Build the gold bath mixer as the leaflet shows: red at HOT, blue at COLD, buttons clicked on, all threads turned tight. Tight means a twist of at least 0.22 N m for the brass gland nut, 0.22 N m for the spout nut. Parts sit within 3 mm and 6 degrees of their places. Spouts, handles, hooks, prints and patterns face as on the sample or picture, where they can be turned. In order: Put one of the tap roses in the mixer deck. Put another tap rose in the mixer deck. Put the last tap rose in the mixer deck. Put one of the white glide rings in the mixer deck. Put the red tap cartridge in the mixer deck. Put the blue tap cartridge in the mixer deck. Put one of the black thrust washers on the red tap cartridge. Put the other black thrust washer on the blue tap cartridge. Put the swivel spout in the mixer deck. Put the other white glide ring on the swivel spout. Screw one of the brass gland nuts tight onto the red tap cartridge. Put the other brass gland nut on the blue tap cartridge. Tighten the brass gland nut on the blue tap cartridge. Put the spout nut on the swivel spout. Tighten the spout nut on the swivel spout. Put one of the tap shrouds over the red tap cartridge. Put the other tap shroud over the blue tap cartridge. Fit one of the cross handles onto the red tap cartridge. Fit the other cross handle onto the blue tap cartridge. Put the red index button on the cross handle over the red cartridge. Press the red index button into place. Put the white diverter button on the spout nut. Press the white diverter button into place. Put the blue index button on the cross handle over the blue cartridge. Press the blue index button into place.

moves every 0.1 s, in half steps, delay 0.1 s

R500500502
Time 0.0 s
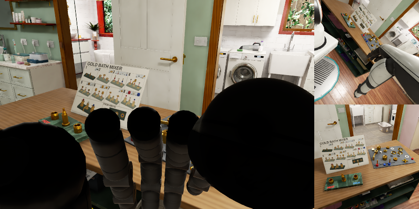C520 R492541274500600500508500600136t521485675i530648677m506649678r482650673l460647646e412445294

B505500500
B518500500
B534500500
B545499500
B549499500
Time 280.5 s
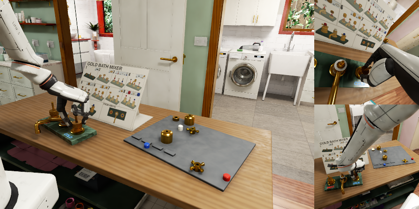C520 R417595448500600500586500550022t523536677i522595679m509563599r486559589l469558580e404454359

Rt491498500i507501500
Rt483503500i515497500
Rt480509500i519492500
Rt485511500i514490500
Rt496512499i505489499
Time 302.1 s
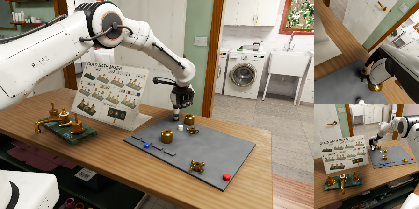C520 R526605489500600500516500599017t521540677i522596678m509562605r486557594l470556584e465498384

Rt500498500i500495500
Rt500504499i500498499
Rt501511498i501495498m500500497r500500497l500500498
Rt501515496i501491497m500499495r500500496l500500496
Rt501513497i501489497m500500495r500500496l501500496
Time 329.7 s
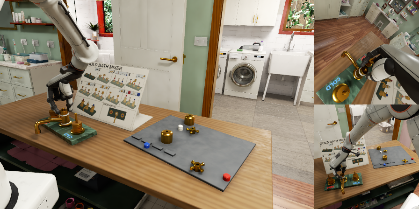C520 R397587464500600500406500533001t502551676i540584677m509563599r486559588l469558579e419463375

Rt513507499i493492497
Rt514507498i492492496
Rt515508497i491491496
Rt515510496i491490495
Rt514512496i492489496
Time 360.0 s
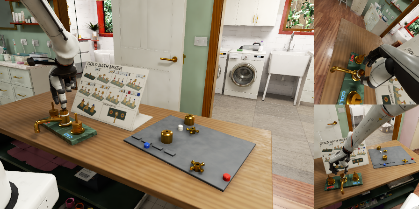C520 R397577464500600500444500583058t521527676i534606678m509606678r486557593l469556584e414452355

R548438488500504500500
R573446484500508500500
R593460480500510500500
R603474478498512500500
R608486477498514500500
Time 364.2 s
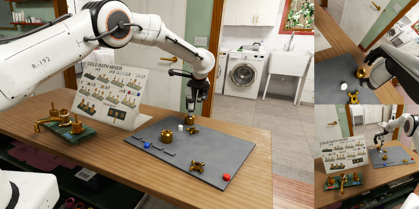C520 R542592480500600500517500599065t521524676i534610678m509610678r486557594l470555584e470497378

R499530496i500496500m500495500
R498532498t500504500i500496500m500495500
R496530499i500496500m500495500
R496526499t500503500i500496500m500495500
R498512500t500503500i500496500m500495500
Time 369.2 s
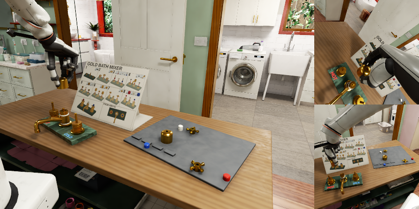C520 R390559477501600499517500599040t522533677i534595678m508594678r486561579l469559572e405451353

R435556516
R459560509
R483552502
R500528498
R505508497502500502500
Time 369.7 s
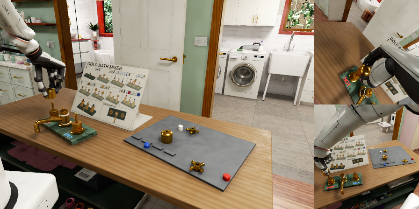C520 R377574481501600499517501599040t522533677i534595678m508594678r486561579l469559572e401456362

hold
Rt501519496i498489497m500493497
hold
hold
hold
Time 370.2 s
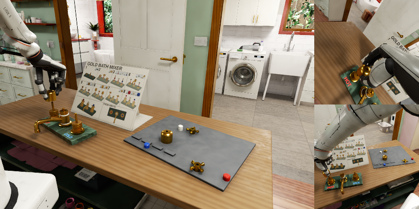C520 R377574481500600500517500599040t521533677i534595678m509594678r486561579l469559572e401456362

R505496497
hold
R504498499
hold
hold
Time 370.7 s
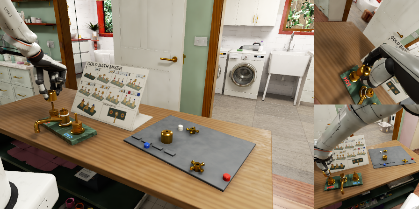C520 R378574481500600500517500599040t521533677i534595678m509594678r486561579l469559572e401456362

R503504497
R505514497
R505530497
R503542497
R501542496
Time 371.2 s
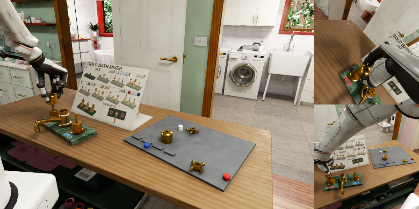C520 R379581480500600500517500599040t521533677i534595678m509594678r486561579l469559572e400457365

R500534498
R502518498
R503504497
hold
R500496498
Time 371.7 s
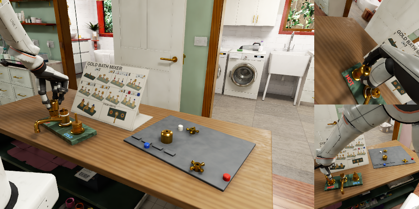C520 R379586480500600500517500599040t521533677i534595678m509594678r486561579l469559572e400459367

hold
Rt500519496m500493498
R502500498t502520496m500492497
R500504498
R500508498
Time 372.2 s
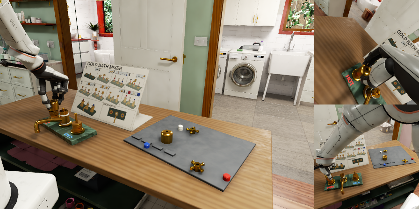C520 R378586481500600500517500599040t521533677i534595678m509594678r486561579l469559572e400459368

R501510496
R503510497
R502508498
R502506498
R502508498
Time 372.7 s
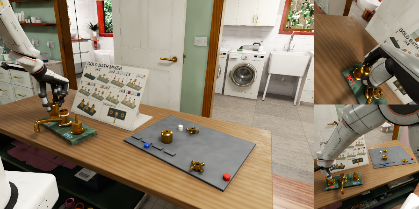C520 R378590480500600500517500599040t521533677i534595678m509594678r486561579l469559572e399460369

R502508498
R500508498
R500508498
R500510498
R502508498
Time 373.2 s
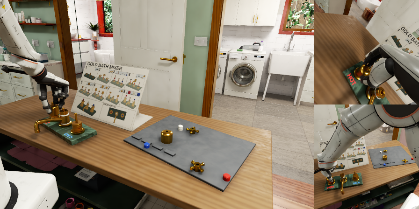C520 R378593480500600500517500599040t521533677i534595678m509594677r486561579l469559572e399461371

R502508498
R503508497
R503508497
R500508498
R500508498
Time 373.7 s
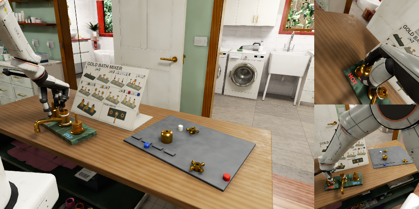C520 R379596480500600500517500599040t521533677i534595678m509594677r486561579l469559572e398462372

R500506498
hold
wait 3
R503502497t501510498i499495499m500496499
R503500497t500501500i500499500m500499500
R503498497t500499500i500501500m500501500
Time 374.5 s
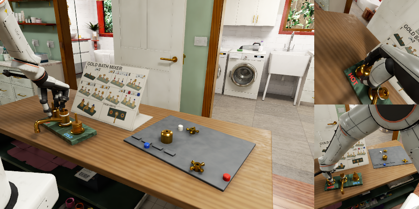C520 R378596481500600500517500599042t521532677i534595678m509594678r486561579l469559572e398462373

R503496497t500499500i500502500m500502500
R503494497t500499500i500502500m500502500
R502490498t500498500i500502500m500503500
R500476498t500493500i500509500m500510500r500498505l501498504
R500458498t500491500i500512500m500513500l500498504
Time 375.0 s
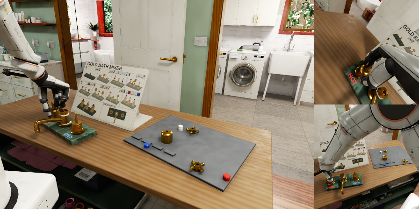C520 R379594480500600500517500599051t521528677i534601679m509600678r486560581l469559573e399462371

R500434498t500494500r500498509l501497508
R508424494t500498500r500498507l500499505
R535446473500504500500r499500505l500500504
R566480452500512500500t501501500r500500503l501500502
R584502439500516502500r500500503l501500502
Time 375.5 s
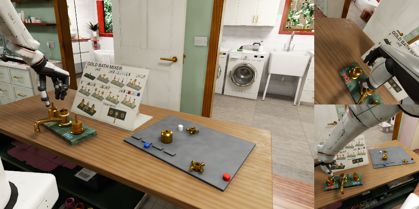C520 R385580475500600501521499598066t521522677i534610679m509610678r486558591l469556582e403455360

R590506436498518502500l501500502
R588508436498520500500r500499502l500500502
R591510434498522498500
R590508436498524498500l501499501
R592508439498524500500
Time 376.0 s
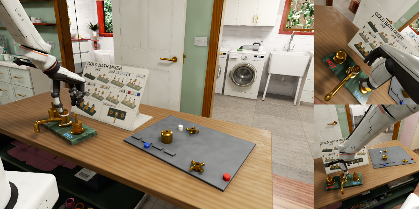C520 R410582458499600501540500592066t522523677i534610679m509610678r486557594l469556584e409449349

R591510443498524500500
R596510446498526498500
R597508452498526498500
R600508455498528498500
R603508462498528498500
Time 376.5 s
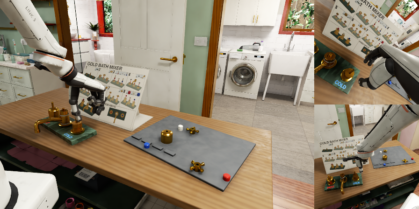C520 R436585445499600501561500579066t522523677i534610679m509610678r486557594l470555585e414448342

R604508468498526498500
R606510475498526498500
R605508481500526498500
R605508487500526498500
R607506489499526496500
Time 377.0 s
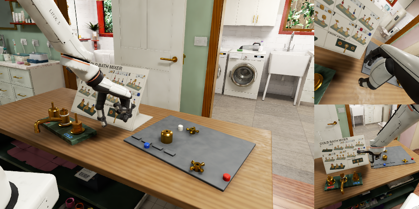C520 R464588438498600501578501562066t522523677i534610679m509610678r486557594l470555585e420449345

R610506496499526496500
R607506500500524498500
R609506500498522498500
R609506500499522496500
R604506501501518496500
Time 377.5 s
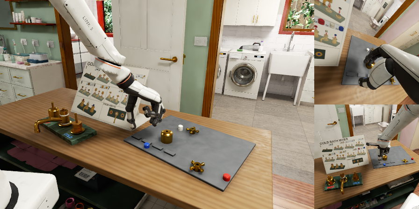C520 R494590438499600500590501544066t522523677i534610679m509610678r486557594l470555585e430453354

R598506500500516498500
R580506500500512498500
R555508500501508496500
R529504500
R510500500501502496500
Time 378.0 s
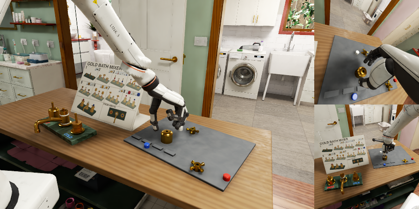C520 R512592438499600500594501535066t522523677i534610679m509610678r486557594l470555585e439458359

hold
hold
hold
R498498500500500500500
R498504500t500505500i499493499m500495500
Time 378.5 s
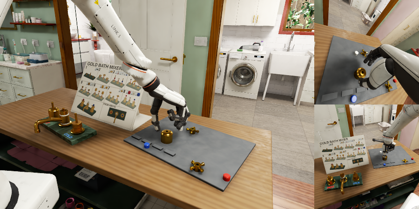C520 R512592438500600500594500535066t522523677i534610679m509610678r486557594l470555585e439458359

R497514497
R497524497t500505500i500494500m500495500
R498530498t500504500i500496500m500495500
R498532498t500504500i500496500m500495500
R498528498t500504500i500495500m500495500
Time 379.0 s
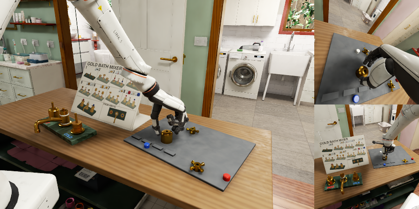C520 R512599438500600500594500535050t522530677i534601678m509601678r486557594l470555585e441461363

R498518498t499505500i500495500m500495500
R498508498t499505500i500495500m500495500
Rt500500499i500501500m500495500
Rt501504499i500498500m500499500
Rt501512498i499495499m500497499r500501497l500501497
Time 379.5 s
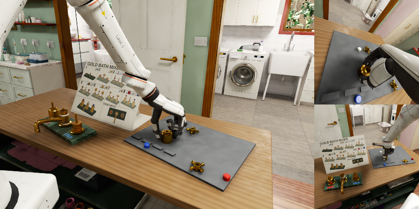C520 R512602438500600500594500535043t522532677i534597678m509596678r486557594l470555585e442462364

Rt501520496i499491498m500494497r500500496l501500496
Rt501520496i499491498m500492497r500500496l501501496
Rt501520496i499490498m500491497r500500496l501501496
Rr500500496
Rr500501496l500501497
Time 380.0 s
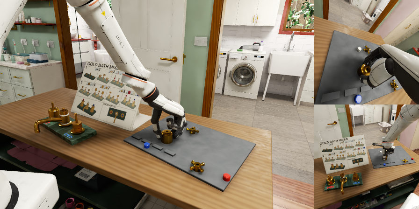C520 R512602438500600500594500535040t522535677i534596678m509596678r486557587l470557578e442462364

Rr500501496l500501497
hold
R498498500r499501496l500501497
hold
R496498499
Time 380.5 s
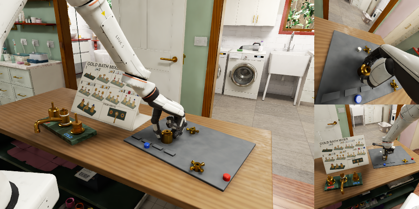C520 R512602438500600500594500535040t522535677i534597678m509596678r486558582l469559574e442462364

Rr500502498l500501498
hold
hold
R498478498r499502499
R498456498
R492432500
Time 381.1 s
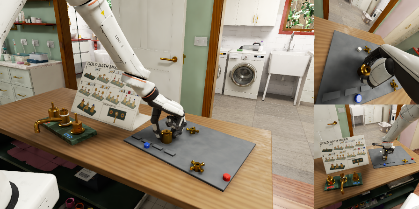C520 R512599438500600500594500535040t522535677i534597678m509596678r486561579l469560572e440460362

R480418499
R460410503498496500500
R443412506498490500500
R424424507500486502500
R408438508500482502500
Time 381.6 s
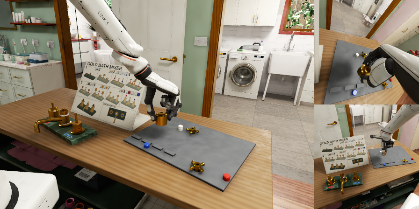C520 R502577439501600500592499539040t522535677i534597678m509596678r485561579l469560572e428451349

R399458510500480502500
R393472513500478502500
R391486512498476502500
R391494512498476502500
R387498511499476504500
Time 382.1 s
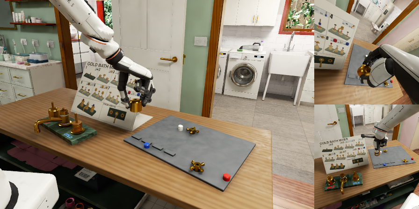C520 R474569442502600500583499556040t522535677i534597678m509596678r485561579l469560572e418447338

R389500512501476504500
R391502512499476504500
R389502512499476504500
R389502512500478502500
R391504510500478502500
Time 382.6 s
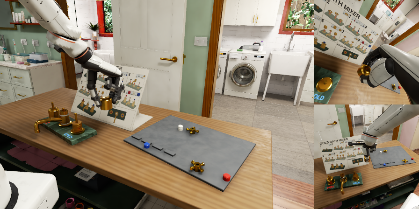C520 R444569445501600500568499573040t522535677i534597678m509596678r485561579l469560572e413446333

R393508511499480504500
R401512510501484504500
R422520509501490504500
R446524504499494504500
R473516502
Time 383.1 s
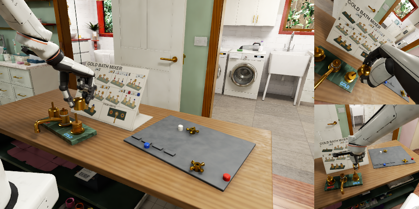C520 R419572448501600500558499582040t522535677i534597678m509596678r485561579l469560572e410446336

R492506500
hold
hold
hold
hold
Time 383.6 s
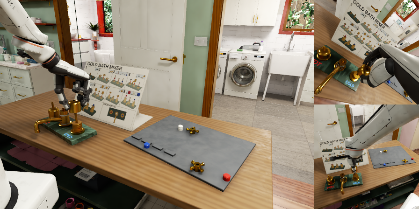C520 R417574448500600500557500582040t522535677i534597678m509596678r485561579l469560572e410447337

R502506498
R502516498
R500530498
R500542498
R500544498
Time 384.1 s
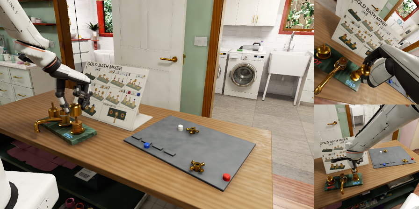C520 R417581448500600499557501582040t522535677i534597678m509596678r485561579l469560572e410447342

R500534498
R500518498
hold
hold
hold
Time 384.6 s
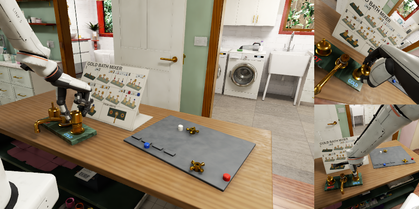C520 R417586448500600500557500582040t522535677i534597678m509596678r485561579l469560572e410448345

hold
hold
R502498498
hold
hold
Rt501518496i498489497
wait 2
R500500498t501519495i499490497
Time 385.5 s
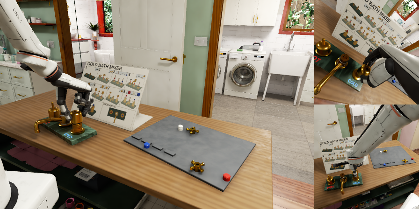C520 R417586448500600500557500582040t522535677i534596678m509596678r485561579l469560572e410448345

R500504498
R500508498
R500510498
R500510498
R500510498
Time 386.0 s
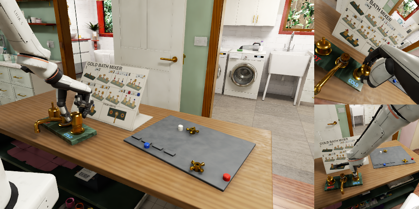C520 R417588448500600500557500582040t522535676i534596678m509596678r485561579l469560572e409449347

R502510498
R502510498
R500508498
R500508498
R500510498
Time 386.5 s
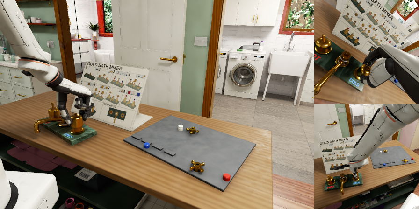C520 R417591448500600500557500582040t521535676i534596678m509596678r485561579l469560572e409450350

R500510498
R500508498
R500508498
R500510498
R500510498
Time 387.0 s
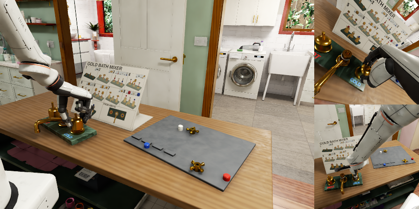C520 R417594448500600500557500582040t521535676i534596678m509596678r485561579l469560572e409451352

R502510498
R502508498
R500506498
R500504498
hold
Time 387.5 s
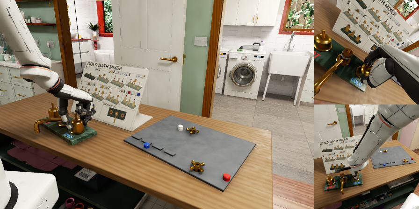C520 R417596448500600500557500582040t521534676i534596678m509596678r485561579l469560572e409451354

R500498498
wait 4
Rt501511498i499495499m500495499
Rt500501500i500499500m500499500
R502496498t500499500i500501500m500501500
Rt500499500i500501500m500502500
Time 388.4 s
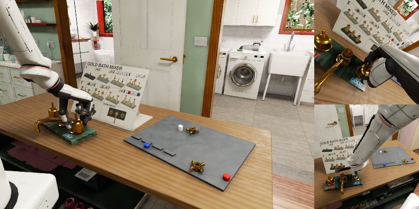C520 R417596448500600500557500582043t521532677i534597678m509597678r485561579l469560572e409451354

R500494500t500499500i500502500m500502500
R500490500t500498500i500503500m500503500
R500474498t500493500i500507500m500508500r500499502l500499502
R500460498t500495500r500500506l501497508
R500448498i499504500r500498506l501498505
